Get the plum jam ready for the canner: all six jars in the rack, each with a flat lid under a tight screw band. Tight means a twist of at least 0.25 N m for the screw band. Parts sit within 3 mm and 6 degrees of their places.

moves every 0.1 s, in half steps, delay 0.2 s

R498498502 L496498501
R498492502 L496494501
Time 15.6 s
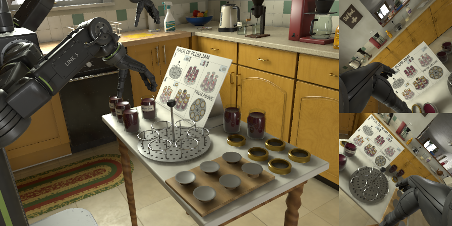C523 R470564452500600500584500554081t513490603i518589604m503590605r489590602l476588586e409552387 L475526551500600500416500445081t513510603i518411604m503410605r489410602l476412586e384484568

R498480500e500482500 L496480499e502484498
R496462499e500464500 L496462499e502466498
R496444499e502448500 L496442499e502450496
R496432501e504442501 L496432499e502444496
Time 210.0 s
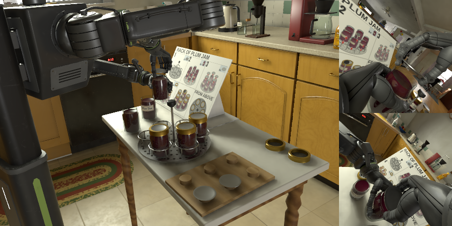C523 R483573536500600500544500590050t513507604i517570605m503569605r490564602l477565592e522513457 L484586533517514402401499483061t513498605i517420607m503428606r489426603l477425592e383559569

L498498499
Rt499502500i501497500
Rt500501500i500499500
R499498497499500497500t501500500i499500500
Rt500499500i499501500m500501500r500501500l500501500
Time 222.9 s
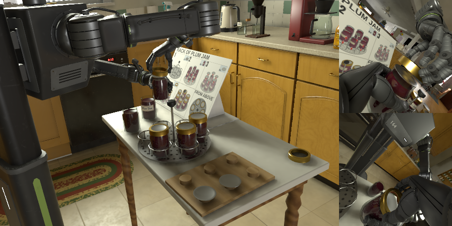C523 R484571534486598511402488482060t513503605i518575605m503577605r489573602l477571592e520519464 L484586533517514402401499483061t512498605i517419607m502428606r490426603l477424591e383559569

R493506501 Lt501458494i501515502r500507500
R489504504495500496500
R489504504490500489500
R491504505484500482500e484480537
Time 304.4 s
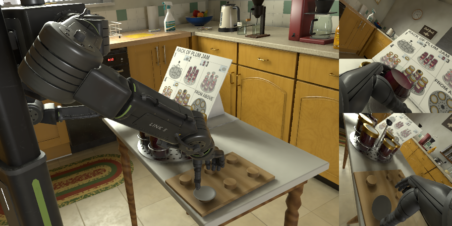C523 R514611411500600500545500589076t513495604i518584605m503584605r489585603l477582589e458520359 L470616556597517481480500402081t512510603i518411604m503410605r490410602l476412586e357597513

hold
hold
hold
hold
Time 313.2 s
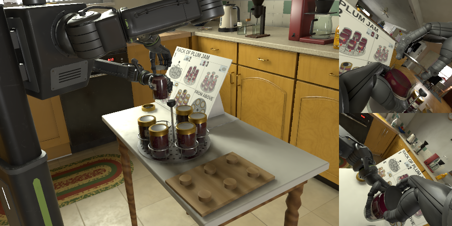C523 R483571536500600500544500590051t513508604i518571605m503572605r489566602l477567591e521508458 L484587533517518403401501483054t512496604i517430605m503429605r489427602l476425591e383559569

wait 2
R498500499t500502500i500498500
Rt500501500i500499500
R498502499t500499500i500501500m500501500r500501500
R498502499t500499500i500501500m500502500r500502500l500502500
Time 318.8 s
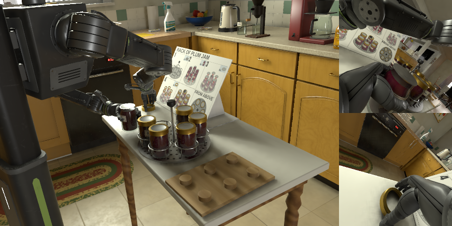C523 R463627583501600500506500600081t513492604i518586605m503586606r489586602l476586587e485552495 L452611517541518411409502459054t512496604i517430605m503429605r488427602l476425591e346575554

hold
hold
R502498496
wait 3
Rt500504500i500496500m500498499r500497500l500498501
Rt500506500i500494500m500496499r500495500l500496502
Rt500506500i500495500m500495500r500495500
Rt500505500i500495500m500494500r500495500
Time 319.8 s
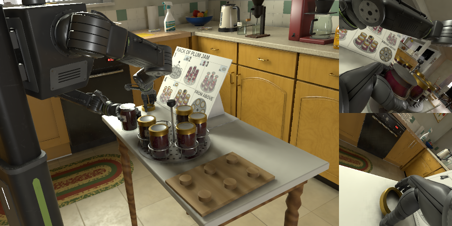C523 R463627583501600500506500600076t513495604i518583605m503585605r489585602l476584588e486552495 L452611517541518411409502459054t512496604i517430605m503429605r488427602l476425591e346575554

Rt500506500i500495500m500494500r500495500l500498501
Rt500506500i500495500m500495500r500495500
Rt500501500i500495500m500494500r500495500l500498501
Rt500505500i500498500m500499500r500494500l501494502
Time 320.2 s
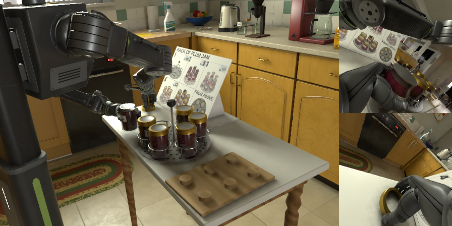C523 R463627583501600500506500600064t513501604i518577605m503578605r489578602l476581589e486552495 L452611517541518411409502459054t512496604i517430605m503429605r488427602l476425591e346575554

Rt500513500i499495500m500498500l501493502 Lr501508500l502503501
Rt501521499i499492500m500497500
Rt501521499i499490500m500495500r500497500
Rt500521499i500488500m501493500l500498500
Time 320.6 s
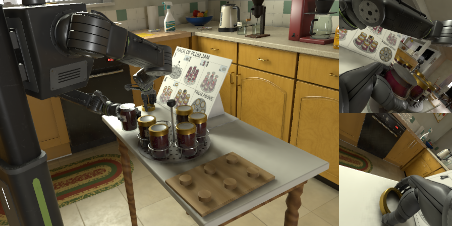C523 R463627583501600500506500600062t513502604i518576605m503577605r489573602l477574592e486552495 L452611517541518411409502459054t512496604i517430605m503429605r489427602l476424591e346575554

Lt503457491l501502501
hold
hold
R500476496 Ll500502500
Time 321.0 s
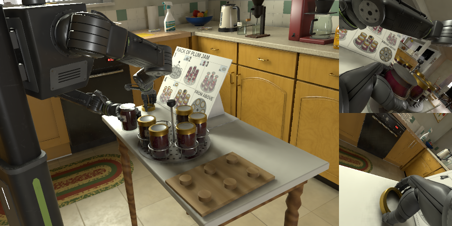C523 R463627583501600500506500600060t513503604i518576605m503577605r489572602l477572592e486552495 L452611517541518411409502459054t513496604i518430605m503429605r489427602l476423591e346575554

R501452494
R504422486503490499500 L501498498500500500500
R509398474503474499500
R520374450503444497500e593414458
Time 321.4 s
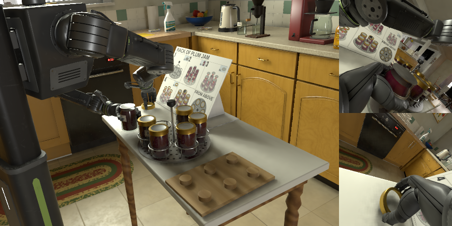C523 R463623583501600500506500600060t513503604i518576605m503577605r489572602l477572592e487551495 L452611517541518411409502459054t514496604i518430605m503430605r489427602l476424591e346575554

R529358430504416495500e605394439 L501496498t500457491l501502500
R537356411507396494500 L512488503500502500500
R538362403508384497500 L526476511500504500500
R540372400510378498500 L548460521502510501500
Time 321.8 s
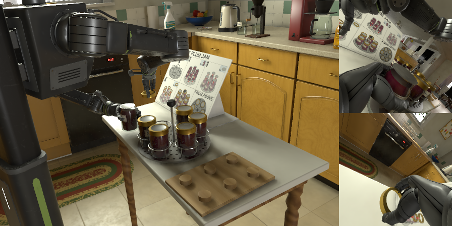C523 R466605576503600502477498597060t513503604i518576605m504577605r489572602l477572592e500540489 L452611517541517410409502459054t514496604i518430605m503430605r489427602l476424591e346575553

R540376400511376500500 L565448531502514501500
R541380398512374503500 L577438538502518501500
R543380392512372507500 L584434542502520501500t499456491i500526495l502501500
R546378385511374509500e524466460 L588430543502522501500
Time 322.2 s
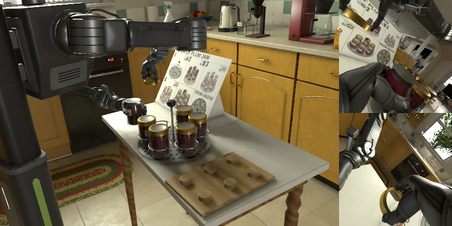C523 R473586561502600508424497565060t513503604i518576605m504577605r489572602l477572592e513531476 L459606520536517408407502463054t514496604i518430605m503430605r489427602l476424591e352573558

R549376379509382509500e522430470 L589428541502524501500
R547384389508406508500e518406469 L587430541502522501500
R539404406504432506500e513392466 L582434538502520501500
R525452434500460504500e505418478 L567442532502514501500
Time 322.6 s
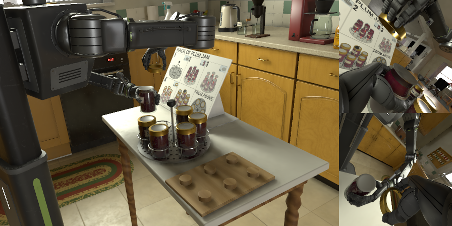C523 R480568544493599513401492507060t513503604i518576605m504577605r489572602l477572592e518527468 L473596527525517405403502475054t513497604i518431605m504430605r489427602l477424591e367566566

R512498462e501456494 L552454525
R505536483e499496502 L533470515502504501500
R501550494e499516508
R499542497 L505492502
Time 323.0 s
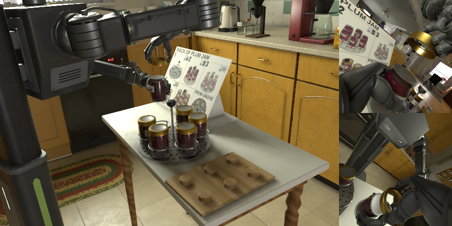C523 R484561535488599512402490484060t513503604i518576605m504577605r489572602l477572592e520514463 L483588532517518403402501483054t513497604i518431605m504430605r489427602l477423591e381559569

hold
hold
hold
hold
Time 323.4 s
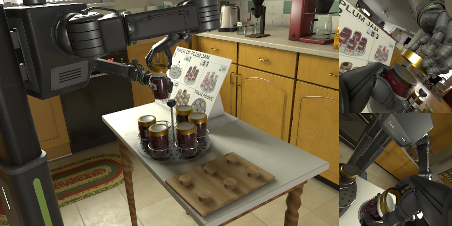C523 R484567534488599511402489483060t513503604i518576605m504577605r489572602l477572592e520516464 L484587533517518403401501483054t513497604i518431605m504430605r489427602l477423591e383558569

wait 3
R496498498 Ll500501501
R496498500
hold
Lt502457491l500504501
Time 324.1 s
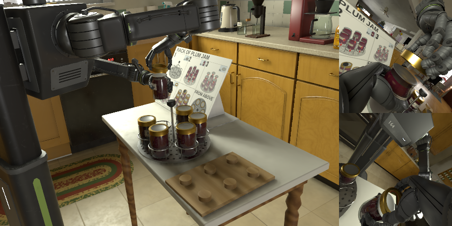C523 R484567534488599511402490483060t513503604i518576605m504577605r489572602l477572592e520516464 L484587533517518403401501483054t512496604i518431605m504429605r489427603l477423591e383558569

hold
hold
R497502497
R497506497m499493499r501497500
R497510497503500499500
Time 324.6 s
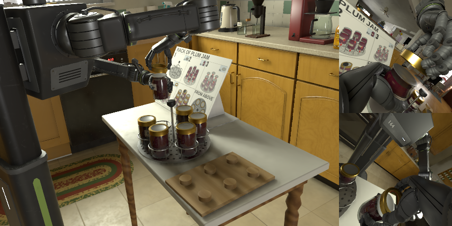C523 R484567535488599511402490483060t513503604i518576605m504577605r489572602l477572592e519516464 L484587533517518403401501483054t511496604i518431605m504429605r489427602l476424591e383558569

R497512497
R497514497504498500500 Lt504457491r500508499
R499514497
R499514497
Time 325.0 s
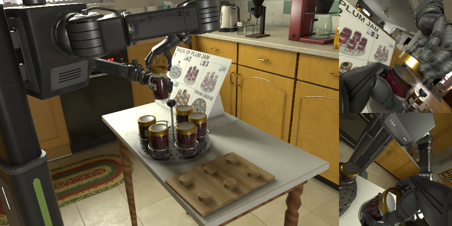C523 R484569534488599512402490483060t513503604i518575605m503577605r490572602l477572592e520517464 L484587533517518403401501483054t511496604i518431605m504429605r489427602l476424591e383558569

R499514497
R499514497
R496510500
R492504503
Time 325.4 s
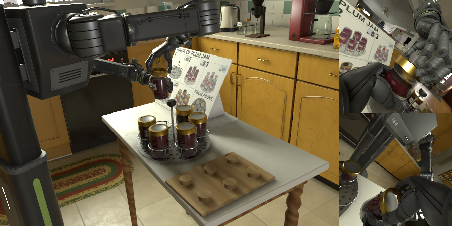C523 R484572534488598513402490482060t513503604i518575605m503577605r490572602l477572592e520518463 L484587533517518403401501483054t512496604i518431605m504429605r489427602l476424591e383558569

R489502504496500494500
R491502505489502486500
R492504503483500479500e483478538
R492506503481500479500
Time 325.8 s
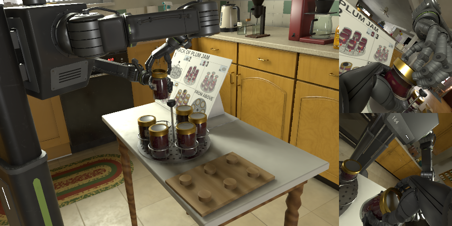C523 R484573535489599512402491482060t513503604i518575605m503577605r490572602l477572592e520519464 L484587533517518403401501483054t512496604i518431605m504429605r489427602l476424591e383558569

R496508500484500482500t499521499m501494500
R496508498
R499508497
R499508497
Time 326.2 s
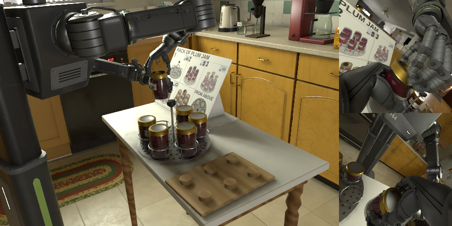C523 R483574535499600503401500483060t513503604i518575605m503577605r490572602l477572592e517516469 L484587533517518403401501483054t512496604i518431605m504429605r489427602l476424591e383558569

Lt504456491m500514497l499503501
hold
hold
R497502497500520500500 L498496499500490500500
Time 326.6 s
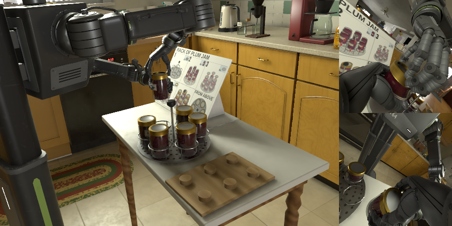C523 R483575535501600502401501483060t513503604i518575605m503576605r490572602l477572592e517516470 L484587533517518403401501483054t512496604i518431605m503429605r489427602l476424591e383558569

R497500497501542498500e512492473 L498496499500478500500
R495500498503576499500 L498496499500460500500
R495500498503604499500e524470430 L496496498500448500500
R493500497504622500500 L495496498500438500500
R494500499504630500500e510436437 L495496498497436501500
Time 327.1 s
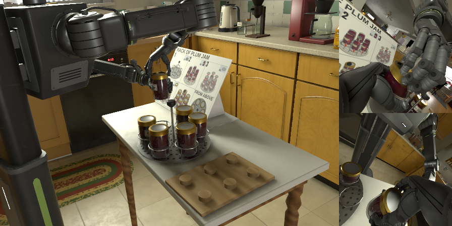C523 R483575535502600501400502500060t512503604i518575605m503577605r490572602l477572592e518515466 L485587533526518405403502474054t512496604i518431605m503429605r489427602l476424591e380559569

R494500499506626501500e494412458 L495498498497436501500
R493500501506618501500t502521498i498489500e467374494 L494496499499440502500
R493500501507602503500e432344536 L494496499500448500500
R495500498505578502500e416352552 L496496500500458500500
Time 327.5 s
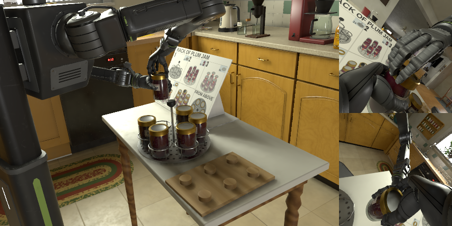C523 R483575535505600501421503561060t512503604i519575605m504577605r490572602l477572592e521506456 L486587534555517418417501445054t512496604i518430605m503429605r489427602l475425591e370566566

R495500496503560503500e442408538 L496496498500468500500e484546458
R496500494501548503500 L497496497500474500500
R497500497501544503500 L499496497500476500500
R501500498503544499500e542566475 L499496497500478500500
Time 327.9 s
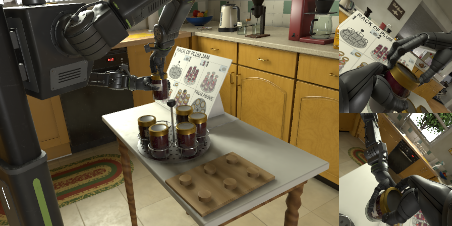C523 R482576536505600501458501591060t513503604i518575605m503577605r490572602l477572592e511484461 L486587535573517434433501426054t512496604i518430605m503429605r489427602l476425591e365574559

R502500501503550499500e543576477 L501496498500474500500t505456491l501502501
R502500501503574497500 L498496499500464500500e500544445
R501500503503600497500 L498496499497450501500
R501500503505622498500e496544555 L496496498497440501500l500501500e513564401
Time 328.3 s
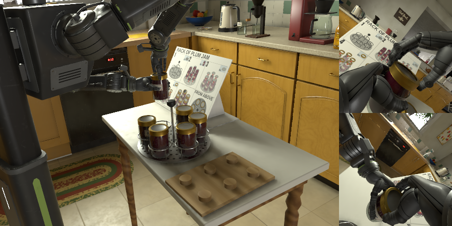C523 R482576536504600500481501598060t512503604i518576605m503577605r489573602l477572592e515490458 L486587535581517443442501418054t512496604i518431605m503429605r489427602l476424591e364579553

R500500504505632498500e471516586 L496496498497434501500
R500500504505636498500e447488606 L496496500498430499500
R501502503504636495500e414452622 L496496500498430499500e543548383
R504502502504636495500e388432621 L495496498497430501500e553536394
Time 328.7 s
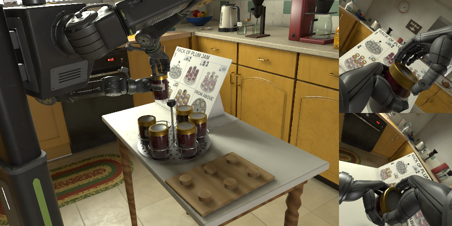C523 R482576536504600498536500593060t513504604i518576605m503577605r490573602l477572592e516498463 L486587535593517467467500406054t513497604i518431605m503430605r489427602l476423591e365589540

R504500500502632495500e374430613 L496496498497432501500
R503500499502616495500e384442591 L495494496498442499500
R503498499502592495500t498521499i499488500e410466565 L497494497498454499500
R501498498502558496500 L497494497498472499500
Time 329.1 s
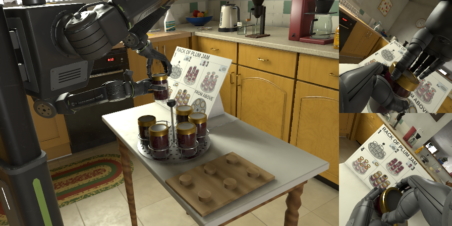C523 R483576537503600497588499547060t514503604i518576605m503577605r490572602l477572592e502489481 L486587537598517503503499400054t513497604i518431605m503430605r489427602l476423591e372595523

hold
R499500497
L496496498500498500500
hold
